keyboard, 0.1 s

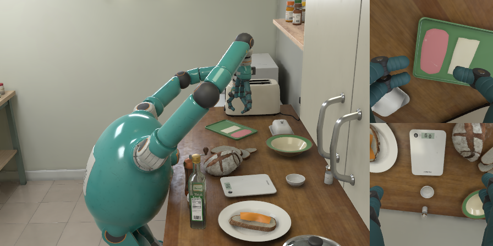R 216 566 1710, 0 100 0, -17 0 99, 126, tips 0 -75 146, 12 74 147, -12 74 147. L 258 819 2272, 2 100 -1, -73 2 68, 52, tips 0 35 132, 12 -34 133, -12 -34 133. Base. Camera 1867, -2 36 93, 100 4 0

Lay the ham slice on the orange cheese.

L> d2 f20 w6 e1 x1
